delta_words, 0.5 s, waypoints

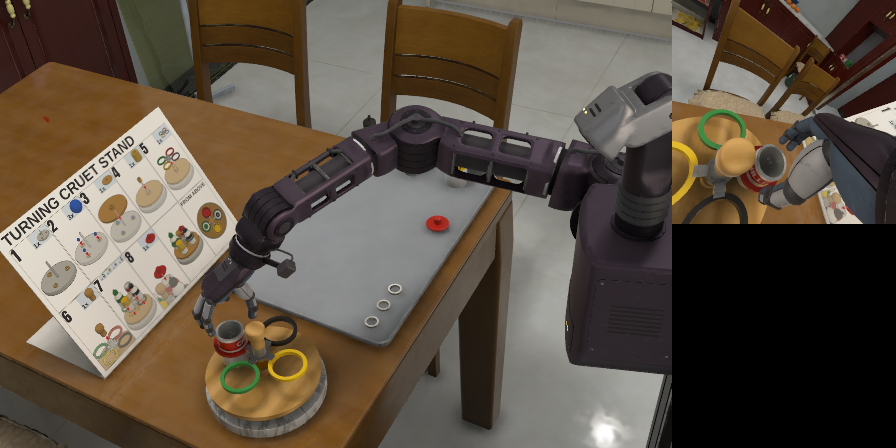R -253 978 931, 0 100 0, -93 0 -37, 56, tips 12 5 105, 20 74 106, 5 74 105, -8 34 53, -18 33 48. Base. Camera 1901, -6 65 76, 100 9 0

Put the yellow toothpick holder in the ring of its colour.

R right 115 up 32 away 135 tipaway 4 cw 2 tipleft 1 open 2t500499500i500501500m500501500r500499503l501499501 B500500500
